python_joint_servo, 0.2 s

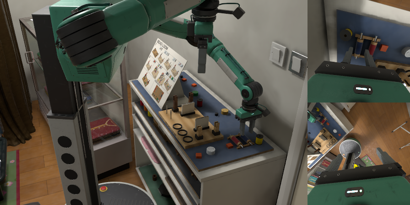R joints 132 61 -110 117 -65 97 -126, 467 -307 558, 0 0 -100, 0 -100 0, 110. L joints 72 11 -109 54 88 -61 -13, 690 78 64, 1 -1 -100, -87 -50 -1, 38. Torso joints 797. Base. Camera 460 -1191 911, -13 86 -49, 99 14 -2
right.servo_j([2.308, 1.061, -1.914, 2.035, -1.126, 1.694, -2.202])
right.gripper.move(0.110)
left.servo_j([1.260, 0.185, -1.902, 0.943, 1.532, -1.063, -0.230])
left.gripper.move(0.038)
torso.move(0.797)
base.move(0.000, 0.000, 0.000)

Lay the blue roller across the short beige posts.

left.servo_j([1.223, 0.156, -1.895, 0.871, 1.534, -1.061, -0.278])
